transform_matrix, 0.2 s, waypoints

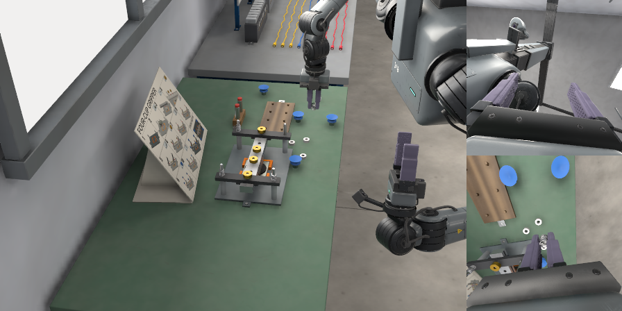R 225 -465 151, 0 0 -100, -97 26 0, 15. L 176 293 479, -10 -30 95, 20 93 32, 94. Base. Camera 585 1337 1191, -4 -83 -56, -100 7 -4
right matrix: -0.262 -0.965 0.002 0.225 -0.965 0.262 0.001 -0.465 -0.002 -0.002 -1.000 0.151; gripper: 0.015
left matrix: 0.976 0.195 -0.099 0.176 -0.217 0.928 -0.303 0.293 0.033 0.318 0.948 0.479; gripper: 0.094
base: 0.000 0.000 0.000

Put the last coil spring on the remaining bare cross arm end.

right matrix: -0.262 -0.965 0.000 0.274 -0.965 0.262 0.000 -0.436 0.000 0.000 -1.000 0.162; gripper: 0.000
left matrix: 0.976 0.195 -0.099 0.176 -0.216 0.928 -0.304 0.293 0.032 0.318 0.947 0.479
